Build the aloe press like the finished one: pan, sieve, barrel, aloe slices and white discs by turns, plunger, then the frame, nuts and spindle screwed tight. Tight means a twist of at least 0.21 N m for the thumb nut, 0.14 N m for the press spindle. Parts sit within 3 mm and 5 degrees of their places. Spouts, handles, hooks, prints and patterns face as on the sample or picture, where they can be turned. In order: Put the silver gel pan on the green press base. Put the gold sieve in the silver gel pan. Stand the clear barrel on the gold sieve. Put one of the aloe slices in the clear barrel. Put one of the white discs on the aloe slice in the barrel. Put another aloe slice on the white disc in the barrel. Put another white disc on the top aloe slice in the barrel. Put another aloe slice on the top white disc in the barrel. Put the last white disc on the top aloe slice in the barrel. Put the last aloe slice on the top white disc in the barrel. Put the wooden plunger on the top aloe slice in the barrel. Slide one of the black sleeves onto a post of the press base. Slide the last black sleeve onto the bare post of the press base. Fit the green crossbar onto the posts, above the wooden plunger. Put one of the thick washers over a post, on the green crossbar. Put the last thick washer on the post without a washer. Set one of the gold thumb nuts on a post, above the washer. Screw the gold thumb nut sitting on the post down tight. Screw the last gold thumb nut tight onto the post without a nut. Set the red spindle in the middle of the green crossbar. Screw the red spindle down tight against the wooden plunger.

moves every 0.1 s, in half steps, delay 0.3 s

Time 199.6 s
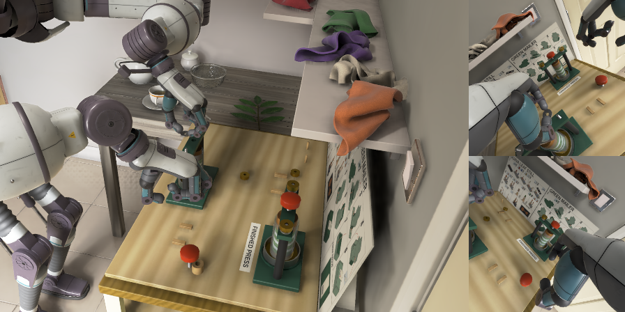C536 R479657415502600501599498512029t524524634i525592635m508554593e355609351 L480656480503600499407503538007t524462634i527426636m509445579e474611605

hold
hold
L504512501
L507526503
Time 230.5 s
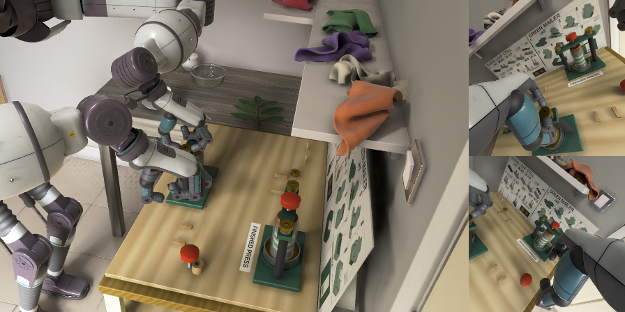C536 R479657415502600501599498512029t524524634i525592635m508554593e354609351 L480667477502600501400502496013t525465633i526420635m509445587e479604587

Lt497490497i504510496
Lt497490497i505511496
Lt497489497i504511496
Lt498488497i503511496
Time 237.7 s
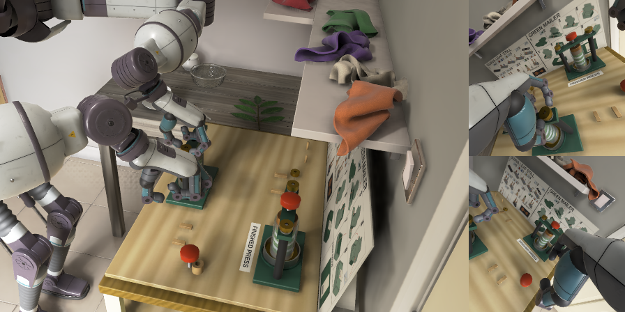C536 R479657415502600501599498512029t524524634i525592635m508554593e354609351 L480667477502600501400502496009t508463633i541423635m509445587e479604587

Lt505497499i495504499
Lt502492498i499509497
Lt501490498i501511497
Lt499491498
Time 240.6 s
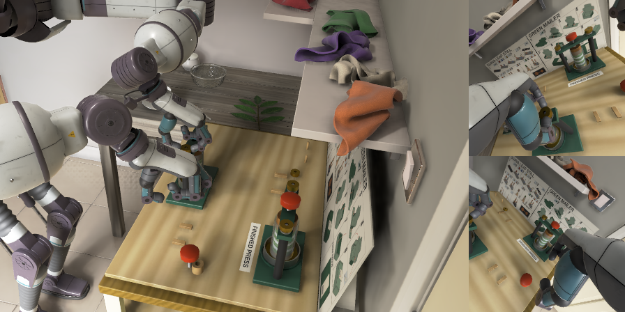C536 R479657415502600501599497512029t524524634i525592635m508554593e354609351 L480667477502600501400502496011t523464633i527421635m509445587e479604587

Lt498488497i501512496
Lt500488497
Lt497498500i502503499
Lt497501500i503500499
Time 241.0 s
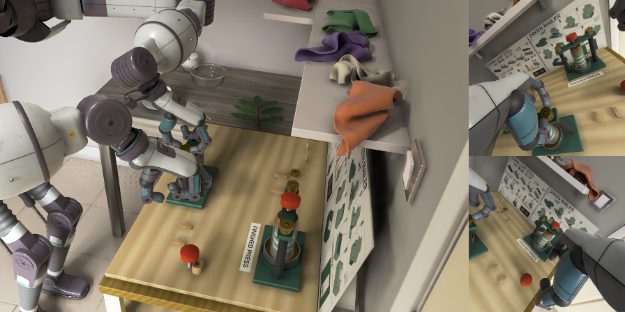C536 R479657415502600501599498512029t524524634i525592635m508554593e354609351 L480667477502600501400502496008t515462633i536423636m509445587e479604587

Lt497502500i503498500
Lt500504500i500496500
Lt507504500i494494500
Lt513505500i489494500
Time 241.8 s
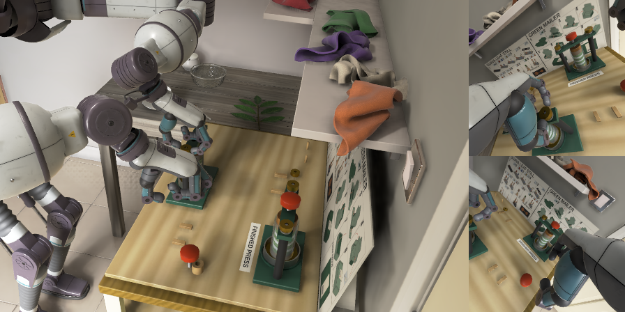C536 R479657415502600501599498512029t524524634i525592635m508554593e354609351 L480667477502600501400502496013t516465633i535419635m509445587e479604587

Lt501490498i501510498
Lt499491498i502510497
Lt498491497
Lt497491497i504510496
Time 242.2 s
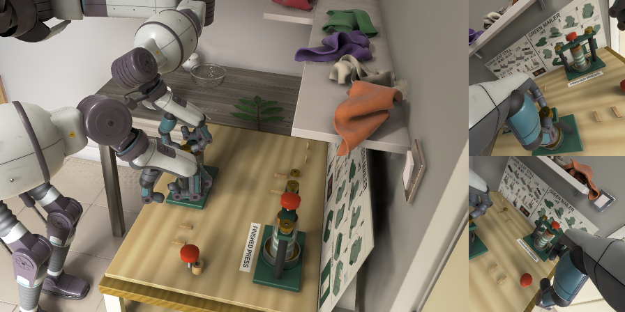C536 R479657415502600501599498512029t524524634i525592635m508554593e354609351 L480667477502600501400502496013t524465633i526420635m509445587e479604587

Lt496490497i505511496
Lt496489497i505511496
Lt496488497i503512496
Lt497488497i501512496
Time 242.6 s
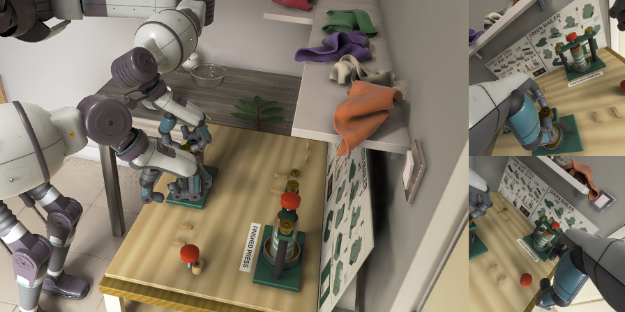C536 R479657415502600501599497512029t524524634i525592635m508554593e354609351 L480667477502600501400502496011t523464633i527421636m509445587e479604587

L500504500t499487497i500512496
hold
Lt498500500i503501499
Lt497503500i503497500
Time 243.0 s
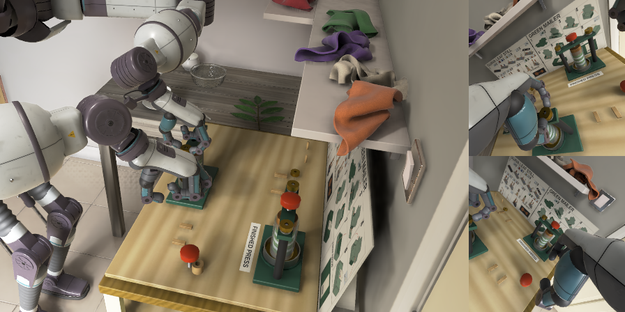C536 R479657415502600501599497512029t524524634i525592635m508554593e354609351 L479667477502600501400502496007t513462633i537424636m509445587e479604587

Lt498504500
Lt504504500i497495500
Lt511505500i490494500
Lt515504500i487494500
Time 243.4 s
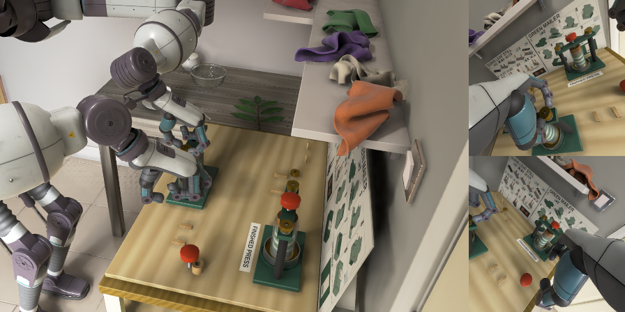C536 R479657415502600501599497512029t524524634i525592635m508554593e354609351 L479667477502600501400502496005t509461633i541425635m509445587e479604587

Lt511502499i489498499
Lt506498499i494503498
Lt503493498i499509497
Lt502490498i501511498
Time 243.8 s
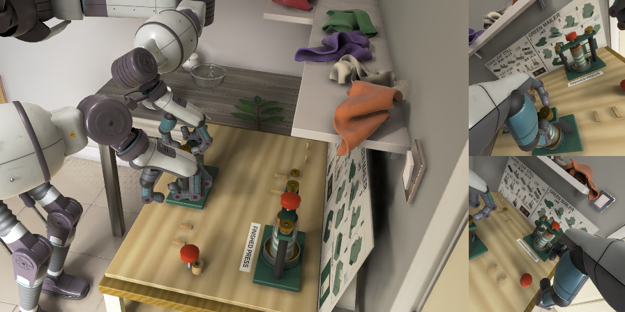C536 R479657415502600501599498512029t524524634i525592635m508554593e354609351 L479667477502600501400502496015t519466633i532418636m509445587e479604587

Lt499491498i501511498
Li502510497
Lt497490497i503510496
Lt497490497i505510496
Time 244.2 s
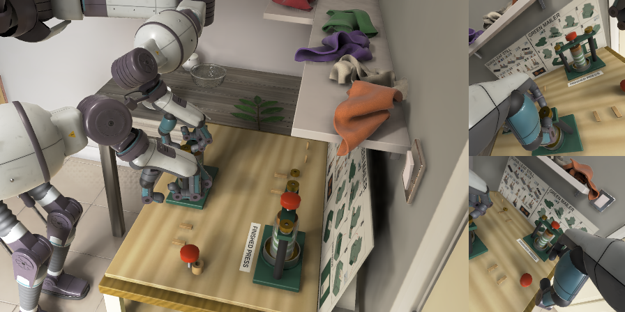C536 R479657415502600501599498512029t524524634i525592635m508554593e354609351 L480667477502600501400502496012t524465633i526420635m509445587e479604587

Lt496489497i505511496
Lt496488497i504512496
Lt497487497i503512496
Lt498487497i501512496
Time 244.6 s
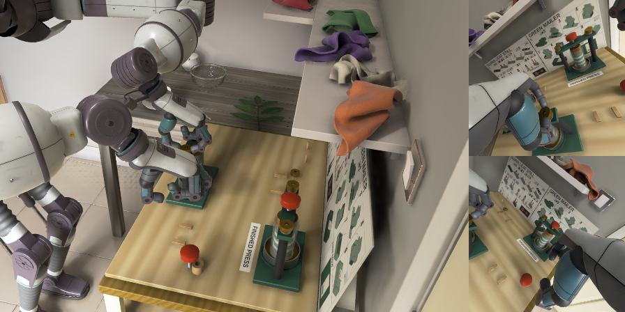C536 R479657415502600501599498512029t524524634i525592635m508554593e354609351 L479667477502600501400502496012t521464634i529421636m509445587e479604587

hold
Lt498499500i502502500
Lt497502500i503498500
Lt497503500
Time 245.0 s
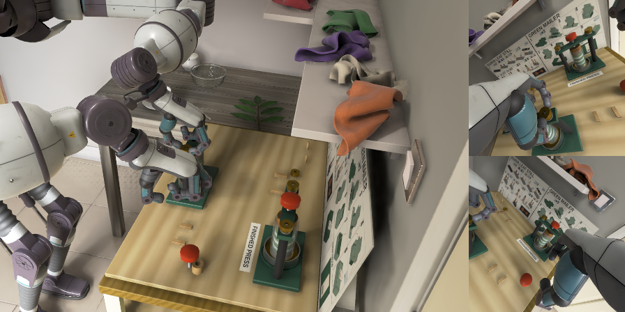C536 R479657415502600501599498512029t524524634i525592635m508554593e354609351 L479667477502600501400502496005t512460633i538425635m509445587e479604587

Lt501504499i499496499
Lt508505499i493494499
Lt514505500i488493500
Lt514504500i488496500
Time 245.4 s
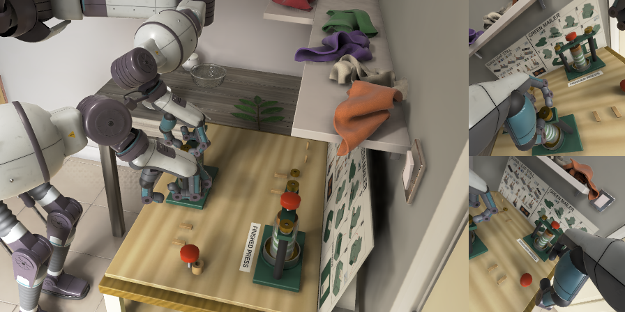C536 R479657415502600501599498512029t524524634i525592635m508554593e354609351 L479667477502600501400502496006t508461633i542424635m509445587e479604587

Lt508500500i492501500
Lt503495499i497507499
Lt501491498i500511498
Lt499490498i501511497
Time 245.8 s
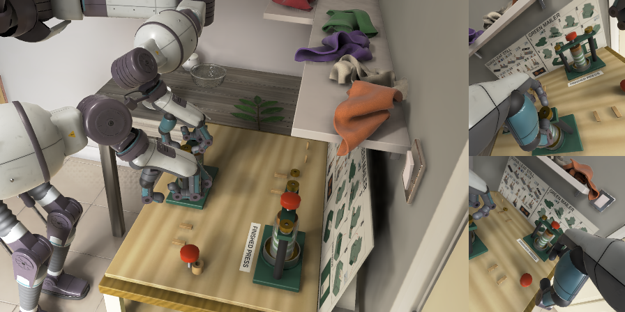C536 R479657415502600501599497512029t524524634i525592635m508554593e354609351 L479667477502600501400502496016t521467633i530417635m509445587e479604587

Li502510496
Lt498490497i503510496
Lt497490497i504510496
Lt497490497i505511496
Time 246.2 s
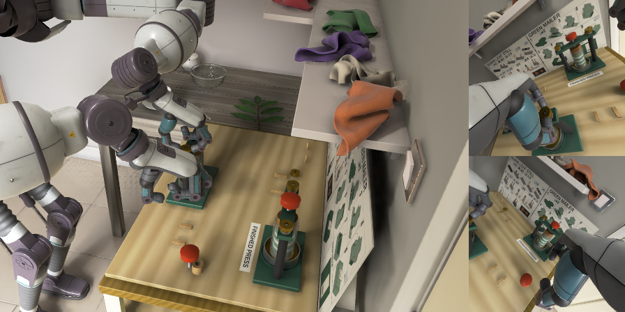C536 R479657415502600501599498512029t524524634i525592635m508554593e354609351 L480667477502600501400502496012t524465633i526421635m509445587e479604587

Lt497489497i505511496
Lt497488497i503512496
Lt498488497i502511496
Lt500488497i500511496
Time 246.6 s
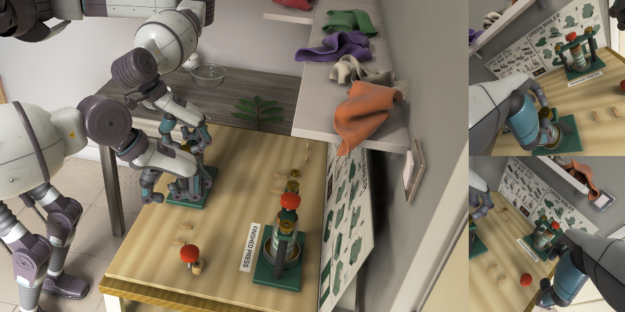C536 R479657415502600501599498512029t524524634i525592635m508554593e354609351 L480667477502600501400502496010t519464633i531421635m509445587e479604587

Lt497498500i502503500
Lt497501500i503499500
Lt496503500i503497500
Lt499504499i501496499
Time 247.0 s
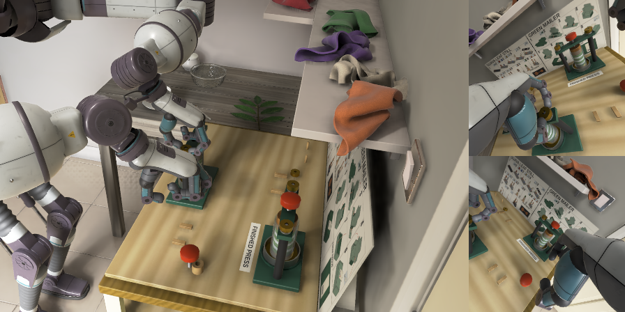C536 R479657415502600501599497512029t524524634i525592635m508554593e354609351 L479667477502600501400502496004t512460633i539426635m509445587e479604587

Lt505505500i495494500
Lt512505500i489494500
Lt515504500i487495500
Lt510501500i490499500
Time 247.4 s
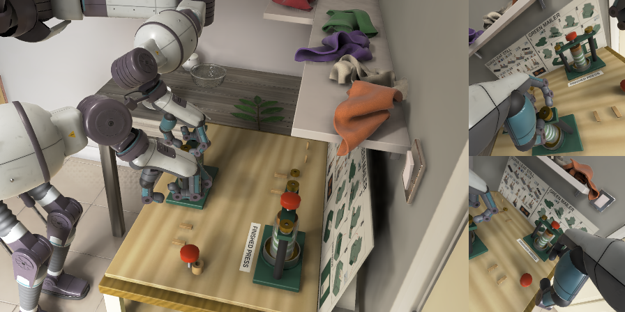C536 R479657415502600501599498512029t524524634i525592635m508554593e354609351 L479667477502600501400502496008t508462633i542424635m509445587e479604587

Lt505497499i495505499
Lt502492498i499510497
Lt501490498i501511497
Lt499491498i502510497
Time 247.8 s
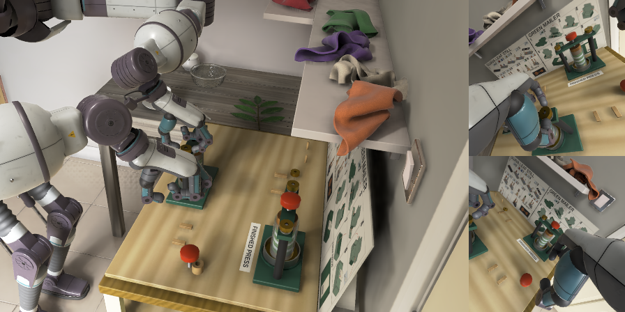C536 R479657415502600501599497512029t524524634i525592635m508554593e354609351 L479667477502600501400502496016t523467633i528417635m509445587e479604587

Lt498491498i503510497
L500502500t498491497i504510496
Lt497490497i504510496
Lt497490497i504510496
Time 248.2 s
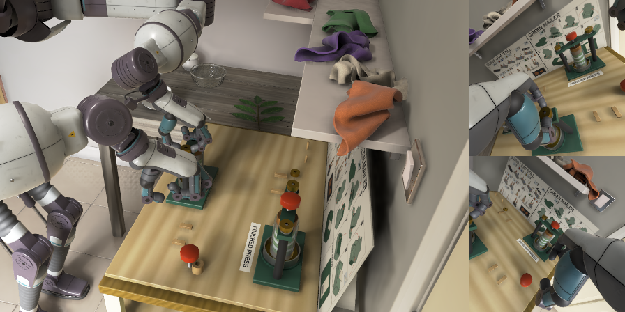C536 R479657415502600501599498512029t524524634i525592635m508554593e354609351 L480667477502600501400502496012t524464633i526421635m509445587e479604587

Lt497489497i504511496
Lt498488497i503511496
Lt499488497i501511496
hold
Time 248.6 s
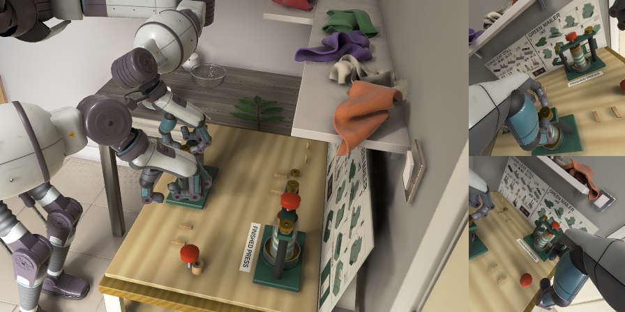C536 R479657415502600501599497512029t524524634i525592635m508554593e354609351 L480667477502600501400502496009t518463633i532422635m509445587e479604587

Lt497499500i502501500
Lt496502500i503497500
Lt497504500
Lt503505500i498495500
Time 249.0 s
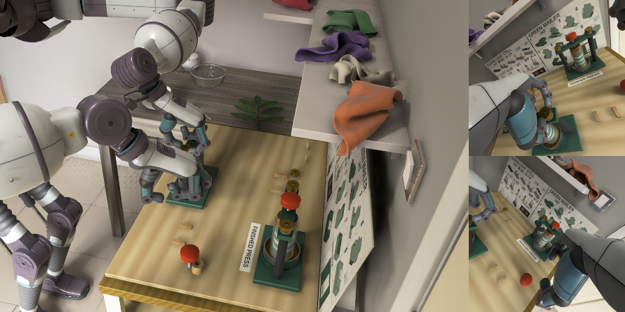C536 R479657415502600501599497512029t524524634i525592635m508554593e354609351 L479667477502600501400502496004t511459633i539426635m509445587e479604587

Lt509505500i491494500
Lt514504500i487494500
Lt512503500i488497500
Lt508499499i494502499
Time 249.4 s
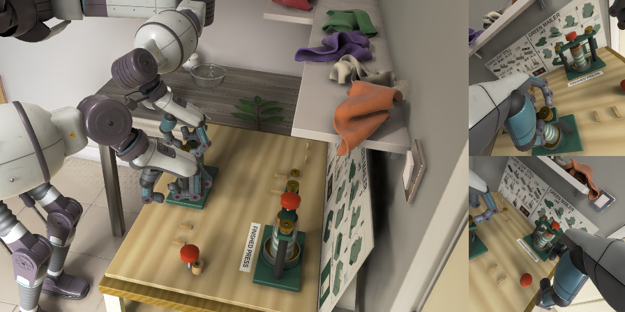C536 R479657415502600501599498512029t524524634i525592635m508554593e354609351 L480667477502600501400502496009t509463633i541423635m509445587e479604587

Lt503494498i498508498
Lt502490498i501511498
Lt499491498i501510497
Lt498491498i502509497
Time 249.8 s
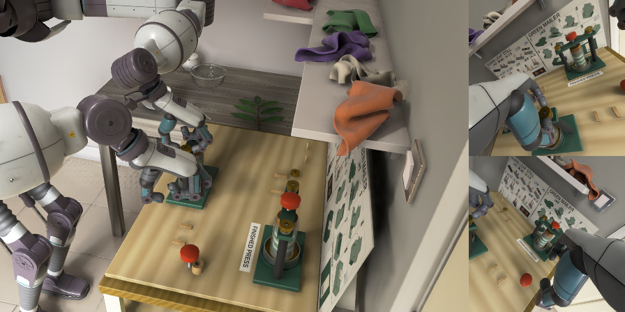C536 R479657415502600501599497512029t524524634i525592635m508554593e354609351 L480667477502600501400502496015t524467633i527418635m509445587e479604587

Lt497491497i503509496
Lt497491497i504509496
Lt497490497i505510496
Lt496489497i504511496
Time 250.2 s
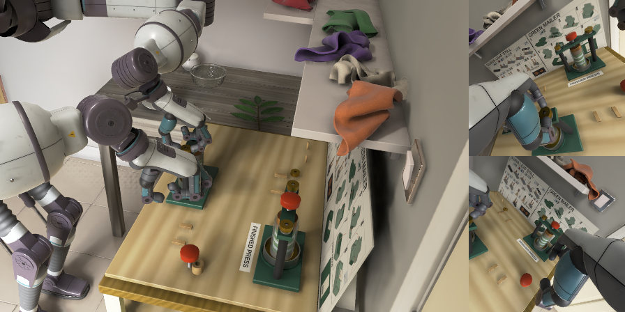C536 R479657415502600501599498512029t524524634i525592635m508554593e354609351 L480667477502600501400502496011t524464633i526421635m509445587e479604587

Lt497488497i503511496
Lt498488497i501511496
Lt500488497i500511496
Lt497498500i503502500
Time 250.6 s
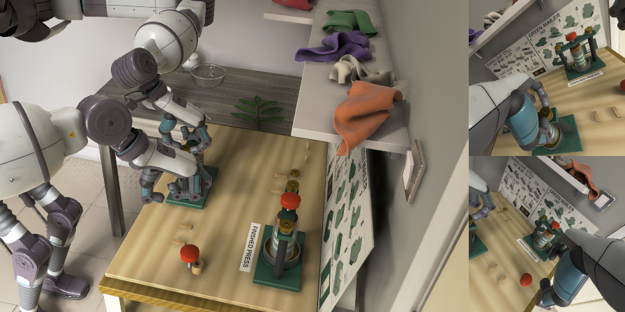C536 R479657415502600501599498512029t524524634i525592635m508554593e354609351 L480667477502600501400502496009t517463633i534423635m509445587e479604587

Lt496501500i503499500
Lt496503500i503497500
Lt500504500i500496500
Lt507505500i494494500
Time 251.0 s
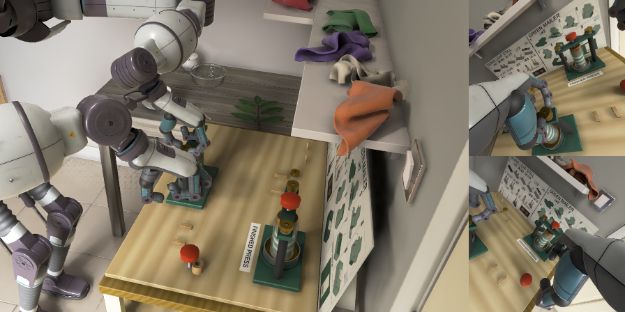C536 R479657415502600501599497512029t524524634i525592635m508554593e354609351 L479667477502600501400502496004t511460633i539426635m509445587e479604587

Lt513505500i488494500
Lt514504500i487495500
Lt509500499i491500499
Lt505496499i497505499
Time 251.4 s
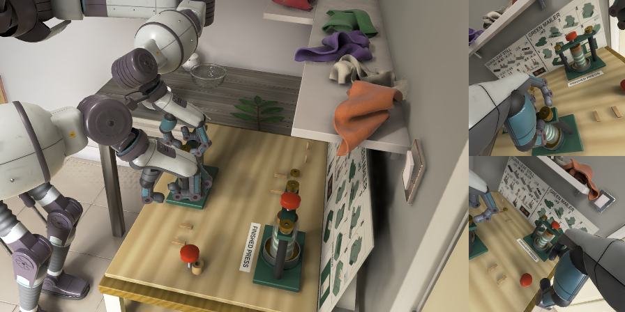C536 R479657415502600501599498512029t524524634i525592635m508554593e354609351 L480667477502600501400502496011t510464633i540422635m509445587e479604587

Lt502491498i500510498
Lt501490498i501510498
Lt499491498
Lt498491497i503509496
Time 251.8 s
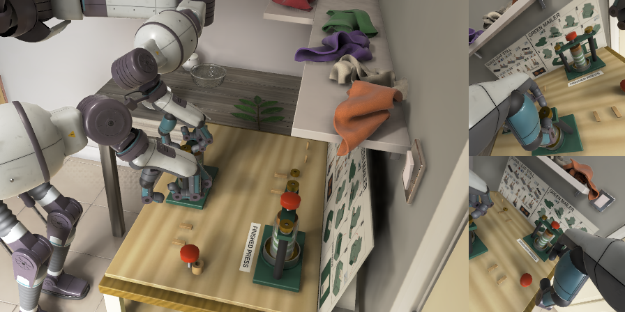C536 R479657415502600501599498512029t524524634i525592635m508554593e354609351 L480667477502600501400502496014t524466633i527419634m509445587e479604587

Lt497491497
Lt496491497i504510496
Lt496490497i504511496
Lt496489497i504511496
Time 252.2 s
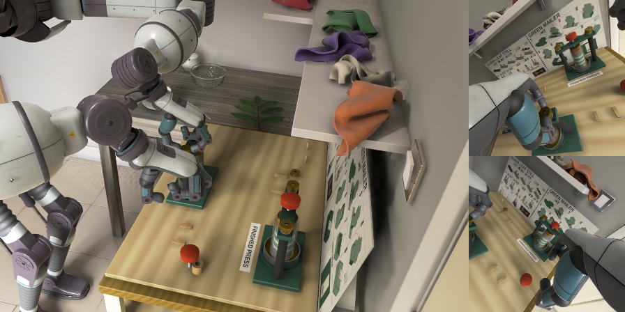C536 R479657415502600501599497512029t524524634i525592635m508554593e354609351 L480667477502600501400502496011t523464633i527421635m509445587e479604587

Lt497488497i503512496
Lt499488497
Lt501488497i499511496
Lt497500500i503500500
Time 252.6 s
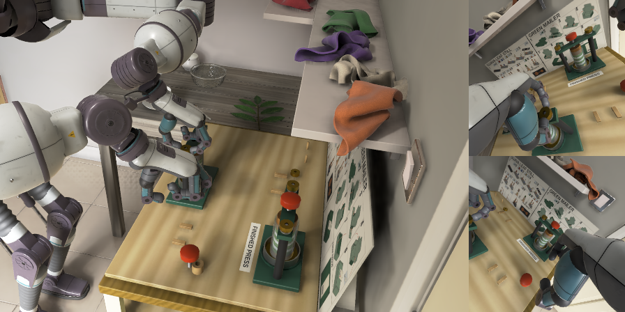C536 R479657415502600501599497512029t524524634i525592635m508554593e354609351 L480667477502600501400502496009t516463633i535423635m509445587e479604587

Lt496502500i503497500
Lt498504500i502496500
Lt504504500i497494500
Lt510505500i490494500
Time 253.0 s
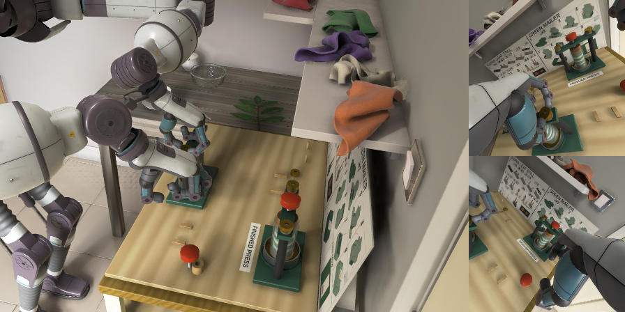C536 R479657415502600501599497512029t524524634i525592635m508554593e354609351 L479667477502600501400502496004t510460633i540427635m509445587e479604587

Lt514504500i486494500
Lt512502500i489498500
Lt507498499i495503499
Lt503493498i499509498
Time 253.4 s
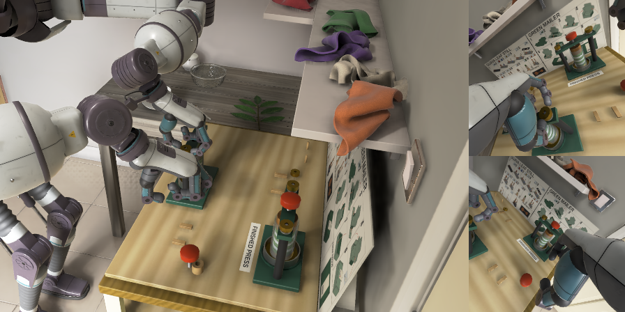C536 R479657415502600501599498512029t524524634i525592635m508554593e354609351 L480667477502600501400502496012t513465633i537420635m509445587e479604587

Lt501490497i501511497
Lt499491498
Lt498491498i502509497
Lt497491497i503509496
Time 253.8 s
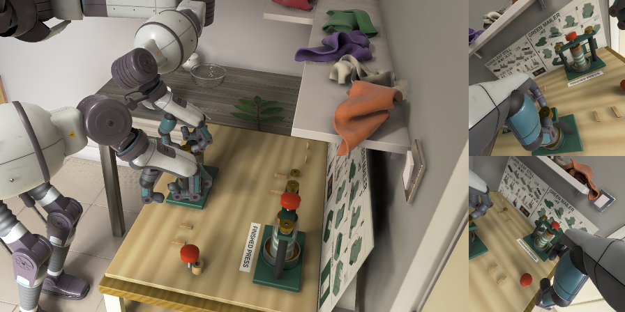C536 R479657415502600501599498512029t524524634i525592635m508554593e354609351 L480667477502600501400502496012t525465633i527421635m509445587e479604587

Lt496491497i504510496
L500502500t496490497i505511496
Lt496489497i504511496
Lt497488497i503512496
